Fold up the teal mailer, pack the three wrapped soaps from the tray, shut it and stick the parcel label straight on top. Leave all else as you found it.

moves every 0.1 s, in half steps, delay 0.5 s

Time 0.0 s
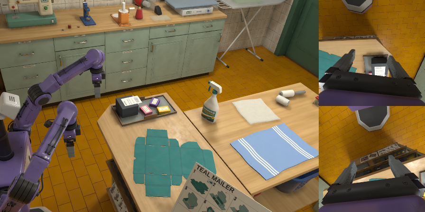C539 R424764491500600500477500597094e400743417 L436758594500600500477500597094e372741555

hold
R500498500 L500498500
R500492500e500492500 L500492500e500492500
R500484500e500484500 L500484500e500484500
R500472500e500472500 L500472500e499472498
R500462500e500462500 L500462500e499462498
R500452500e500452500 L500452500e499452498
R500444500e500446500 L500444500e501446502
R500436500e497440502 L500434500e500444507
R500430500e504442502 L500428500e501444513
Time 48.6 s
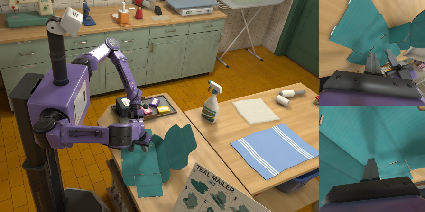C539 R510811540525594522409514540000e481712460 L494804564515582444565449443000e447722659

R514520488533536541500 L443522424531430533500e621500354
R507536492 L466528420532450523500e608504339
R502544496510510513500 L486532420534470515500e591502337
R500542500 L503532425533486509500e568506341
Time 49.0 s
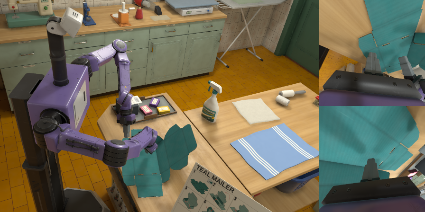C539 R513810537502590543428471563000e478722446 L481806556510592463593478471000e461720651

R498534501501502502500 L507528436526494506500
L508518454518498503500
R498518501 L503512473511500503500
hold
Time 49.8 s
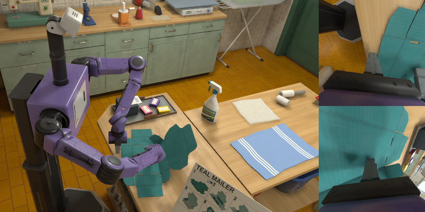C539 R515816534491577563456440567000e474737441 L472814534501600498599500514000e489721608

hold
hold
hold
L500500500
L498498501
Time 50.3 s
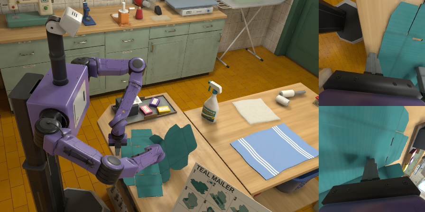C539 R515816534491577563457440567000e474737441 L472814532500600500599500514000e489721605

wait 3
L505508501
L507516500
L510526501
L510530501
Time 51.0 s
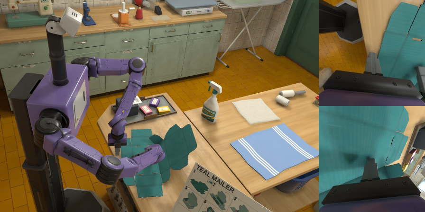C539 R515816534491577563457440567000e474737441 L472814532500600500599500514000e489720605

L510526501
L510518501
L513508502
L517504502e499506510
L520504502
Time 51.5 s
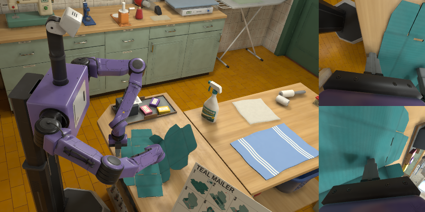C539 R515816534491577563457440567000e474737441 L472816532500600500599500514000e489721604

L520502502
L517496502
L513486502
L515474503
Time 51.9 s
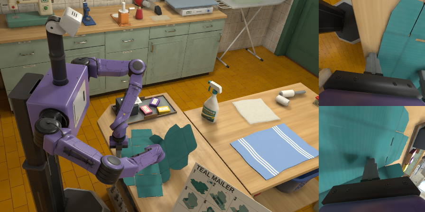C539 R515816534491577563456440567000e474737441 L473818532500600500599500514000e490723604

L517464502
L520458502
L523456503e496472514
L522458501e496474514
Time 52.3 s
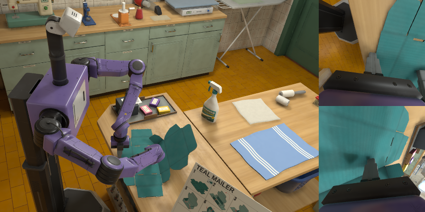C539 R515816534491577563456440567000e474737441 L475818532499600500599501514000e489724605

L517464502e496482509
L502480499
L484498496
L474522494
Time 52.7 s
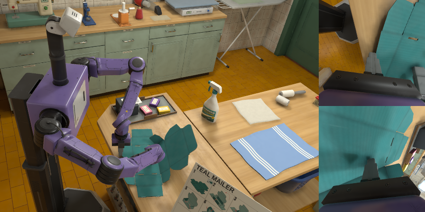C539 R516816534491577563456440567000e474737441 L476813533499600500599501514000e489720606

L469544495
L477550497e505534481
L486544499e502532487
L495528499
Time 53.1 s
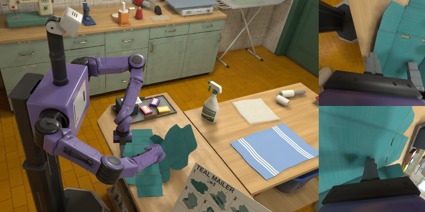C539 R516816534491577563456440567000e474737441 L478809533499600500599501514000e489717608

hold
L500506500
hold
hold
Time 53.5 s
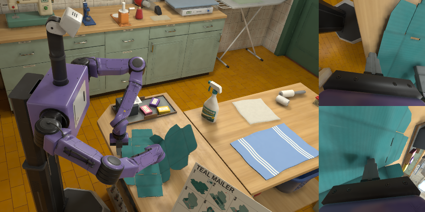C539 R516816534491577563457440567000e474737441 L473814532500600500599500514000e489720605

L506502503
L512504505
L517504506
L522502506
L524490505
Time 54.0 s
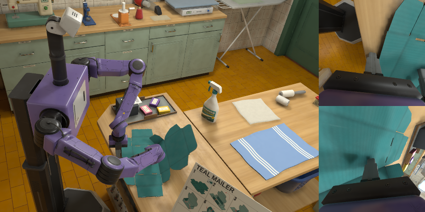C539 R516816534491577563457440567000e474737441 L473817532500600500599500514000e489722604

L523476503
L525462504e496478514
L533454504e495476519
L542452506
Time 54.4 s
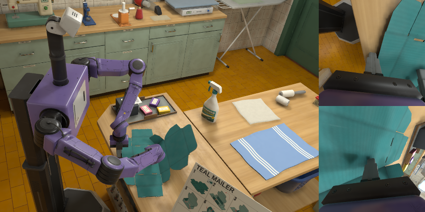C539 R516816534491577563457440567000e474737441 L474817533500600500599500514000e489722605

L552454507499500498500
L560462507494500494500
L567472508485500490500
L571484508470500485500
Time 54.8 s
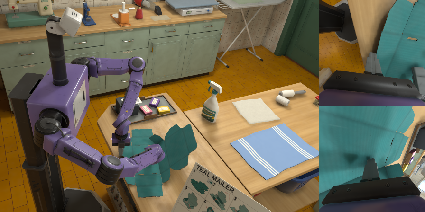C539 R516816534492577563456440567000e474737441 L477814533499600500599501514000e489720606

L575494506458500483500e464534602
L571504508447500484500
L567510508446500487500
L558516508455500489500
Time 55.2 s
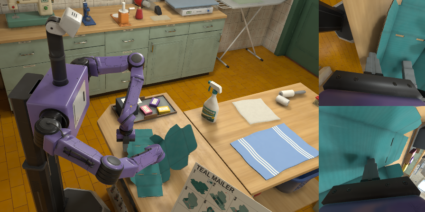C539 R516816534492577563456440567000e474737440 L483807534500600499599501514000e488717610

L549522509470500492500
L541528507
L534530506494500497500
L526530506
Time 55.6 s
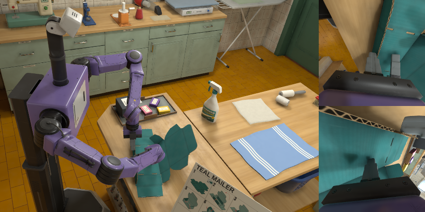C539 R516816534492577563456440567000e474737441 L493805535507597477599496514000e484720623

L523530503
L521528504
hold
hold
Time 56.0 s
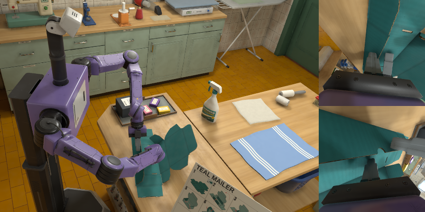C539 R516816534492577563456440567000e474737440 L500808535510591461599496515000e478726633

hold
hold
hold
hold
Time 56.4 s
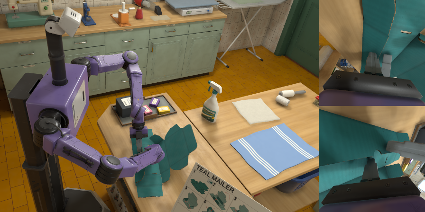C539 R516816534492577563456441567000e474737441 L501810536510591460599495514000e478727633

hold
hold
hold
hold
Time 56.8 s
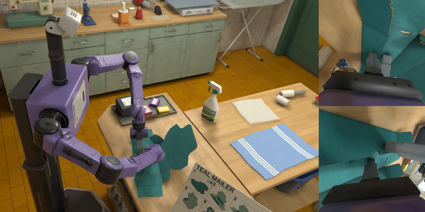C539 R516816534492577563456440567000e474737441 L501810536510591460599495514000e478727633

hold
hold
hold
hold
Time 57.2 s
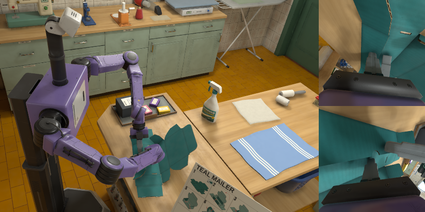C539 R516816534492577563456440567000e474737441 L502811536510591460599495514000e478727633

hold
hold
hold
L508510502
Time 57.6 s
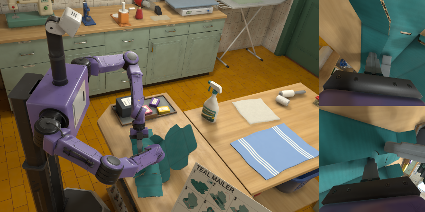C539 R516816534492577563456440567000e474737441 L502811536510591460599495514000e478728632

hold
hold
hold
hold
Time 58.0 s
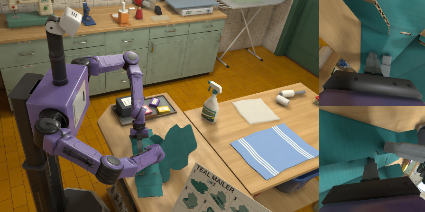C539 R516816534492577563456440567000e474737441 L502811536510591460599495514000e478728632

hold
hold
hold
hold
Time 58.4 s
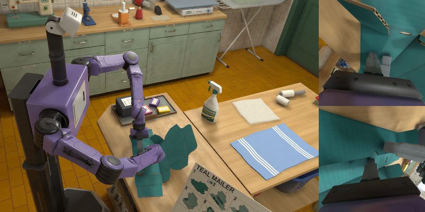C539 R516816534492577563456440567000e474737441 L502811536510591460599495514000e478728632

hold
hold
L503498501
L497488502
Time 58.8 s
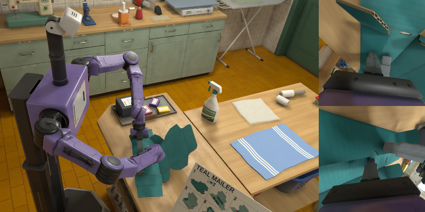C539 R516816534492577563456440567000e474737441 L502811536510591460599495514000e478728632

L485470502501496502500
L474456503500490504500e490482515
L459448512504472514500e488478519
L446446522504452523500
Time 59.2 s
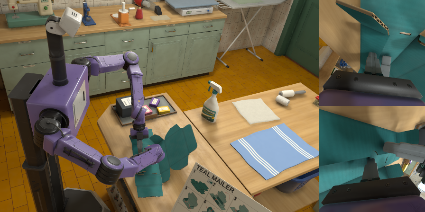C539 R516816534492577563456440567000e474737441 L502811536510591460599495514000e478728632

L436452532506432534500
L429458541503418542500
L432472546493414548500
L440486548481412550500
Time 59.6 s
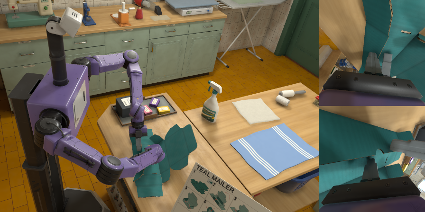C539 R516816534491577563457440567000e474737441 L499807536510591460598496517000e478726633

L451502551466416549500e401526589
L461514552453418547500e376538597
L469522555445420545500e355544593
L474524554443420542500
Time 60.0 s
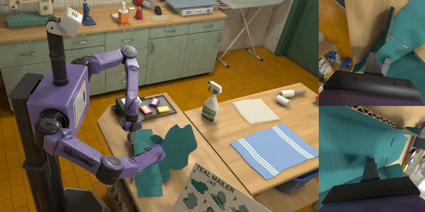C539 R516816534491577563457440567000e474737441 L490799541507594465586512550000e475721638

L476526555442420540500
L483526554444424539500
L497534550452436532500
L516540548464452525500
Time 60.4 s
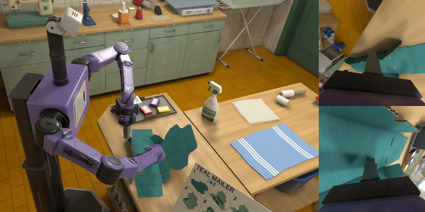C539 R516816534491577563457440567000e474737441 L482799549502587451549542576000e462723650

L542540545
L565532537491494508500
L581518520497512502500
L591508501498524501500
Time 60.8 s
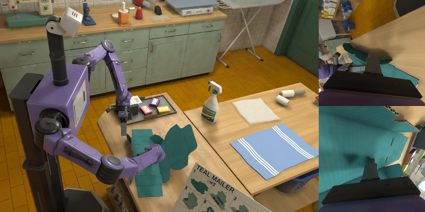C539 R516816534491577563456440567000e474737440 L478803557510570429505571570000e439727661

L586502473498530501500
L578500451500532500500
L556502429500534500500
L536506417500536500500
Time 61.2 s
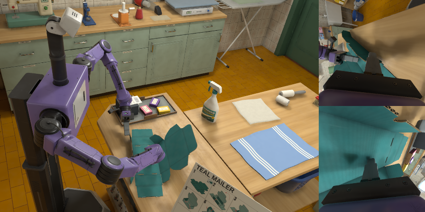C539 R516816534491577563456440567000e474737441 L484809564515562423488578561000e434728663

L510508418500534500500e581524444
L492510426500532500500
L481508442499524498500
L478508457499516498500
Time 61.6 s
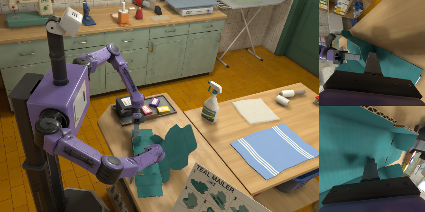C539 R516816534491577563457440567000e474737440 L496809560502561421498579561000e447730658

L483504475
L492502491500504500500
L504496511
L513488531
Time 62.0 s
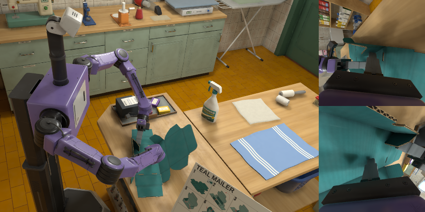C539 R516816534491577563457440567000e474737441 L498810548487561422509579561000e461733649

L519476561
L518468580
L512468581
L506474566
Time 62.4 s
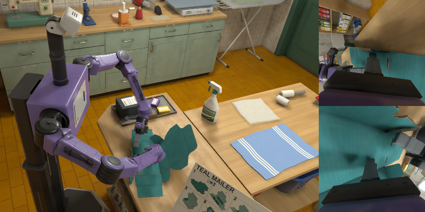C539 R516816534491577563457440567000e474737441 L495811544484561423513579560000e464735646

L502484540
L500494521
hold
hold
